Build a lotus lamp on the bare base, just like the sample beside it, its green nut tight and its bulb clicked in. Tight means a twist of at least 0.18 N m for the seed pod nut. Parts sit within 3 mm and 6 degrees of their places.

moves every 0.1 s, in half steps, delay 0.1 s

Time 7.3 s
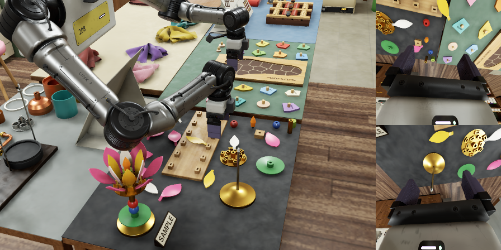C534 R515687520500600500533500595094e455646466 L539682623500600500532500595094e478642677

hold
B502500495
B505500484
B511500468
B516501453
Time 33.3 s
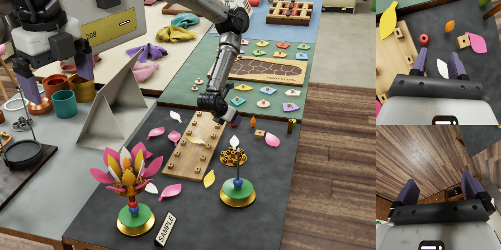C534 R441586407500600500569500573094e366570420 L536729600546573551575499434047e536641634

L515528577504472500500
L510528546502486500500
L505520520
hold
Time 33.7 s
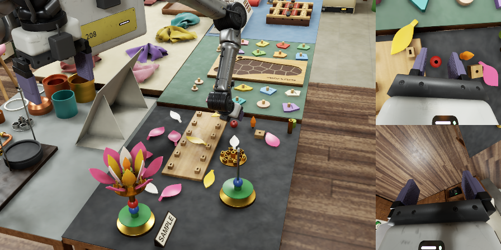C534 R441586407500600500569500573094e366570420 L538734612538572558584500445047e534640638

L500500500
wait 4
L500500498
hold
hold
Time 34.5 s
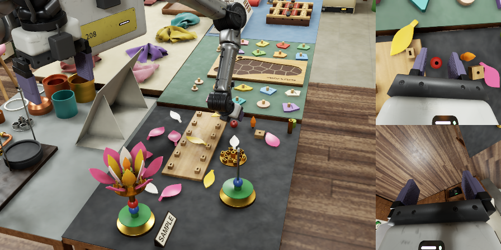C534 R441586407500600500569500573094e366570420 L538734611538572558584500445047e534640637

hold
L500518500
L500534500500500502500
L498536500
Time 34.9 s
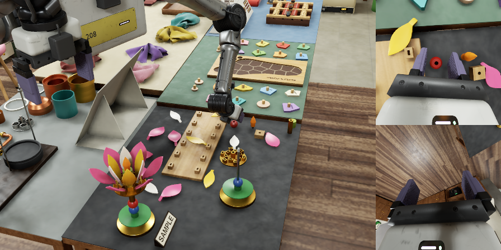C534 R441586407500600500569500573094e366570420 L539738611538572558584500445047e533642636

L498528500
R500500500 L500516500
hold
L498516500
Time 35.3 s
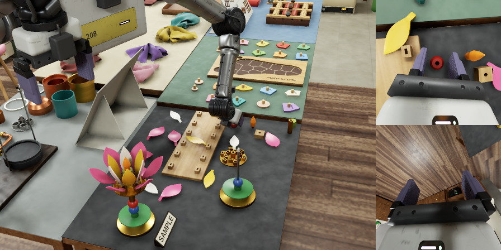C534 R441586407500600500569500573094e366570420 L539740611537572559584503445047e533644635

hold
L498514500494500496488
L498504500
L498496500
L500494500
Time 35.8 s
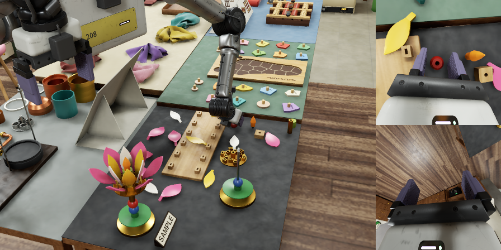C534 R441586407500600500569500573094e366570420 L538740612537572559584502445040e533644635

L504494498498500496500
hold
hold
hold
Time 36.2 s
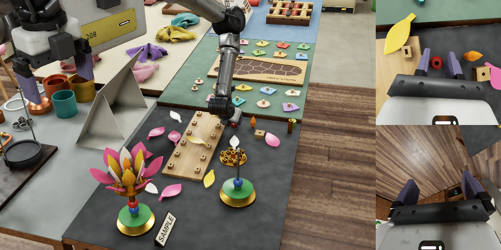C534 R441586407500600500569500573094e366570420 L538739611538572558584500445035e533643636

hold
L500510500
L498516500
L498514500
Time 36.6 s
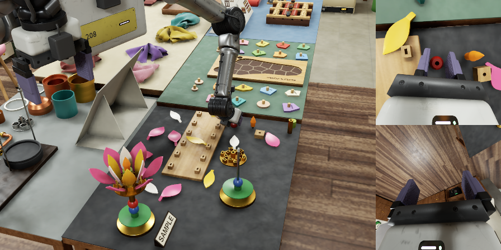C534 R441586407500600500569500573094e366570420 L538741611538572558584500445035e532644635

L500510500
hold
hold
hold
L500500502500500500488
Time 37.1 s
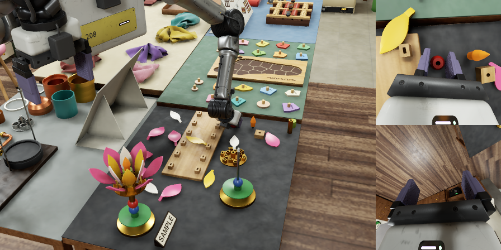C534 R440586407500600500569500573094e366570420 L538742611538572558584500445035e532645635

hold
L500500500
hold
hold
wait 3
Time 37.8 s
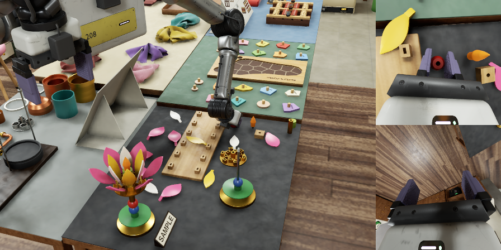C534 R440586407500600500569500573094e366570420 L538742611538572558584500445030e532645635

L500474498
L500448490500502500500e520468513
L499436466498510502500
L498436434496520506500
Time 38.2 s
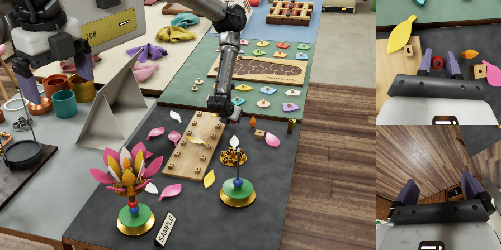C534 R441586407500600500569500573094e366570420 L538733608540573556582500442030e535640636

L495436408496532508500
L496436394496540508500
L494438388494544508500
L494440384494544506500
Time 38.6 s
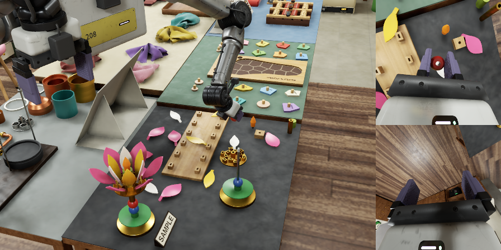C534 R441586407500600500569500573094e366570420 L537719586548577541563502422030e539638631

L494444384496544504500
L494446384496544502500
L492446384496544500500e522502435
L492446382498544500500
